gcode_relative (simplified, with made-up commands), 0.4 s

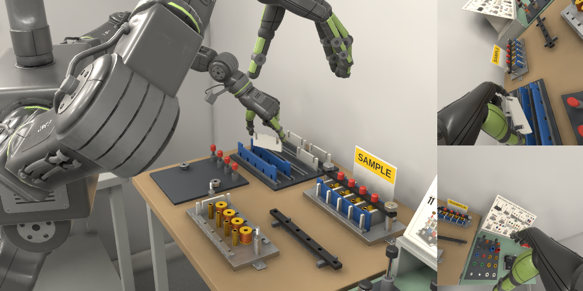R 425 -219 1334, 0 0 -100, 100 0 0, 96, tips 15 -12 123, 21 106 124, 4 106 125, -13 107 122, -28 104 102. L 504 371 963, 22 21 -95, -74 67 -2, 60, tips 15 4 124, 15 -97 125, 6 -44 64, -10 -41 57, -21 -41 52. Base. Camera 251 -884 1542, 8 90 -43, 99 -11 -3

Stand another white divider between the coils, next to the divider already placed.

T1 G91 G1 X-0.4 Y0.0 Z0.1
T2 G91 G1 X-40.8 Y-64.4 Z6.8 A-0.3 B-1.4 C15.4 S44.1
